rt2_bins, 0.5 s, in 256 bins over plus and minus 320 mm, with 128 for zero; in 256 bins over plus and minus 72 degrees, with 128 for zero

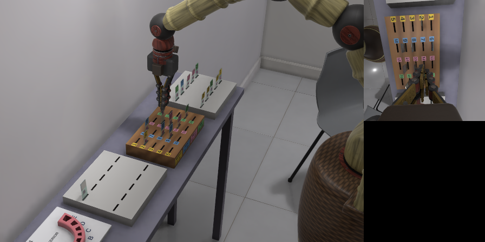R 717 124 127, 0 -1 -100, 95 30 0, 0. Base. Camera -284 1226 1083, 52 -63 -57, -76 -65 3

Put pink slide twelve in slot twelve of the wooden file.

0 128 128 123 128 128 128 255 128 128 128
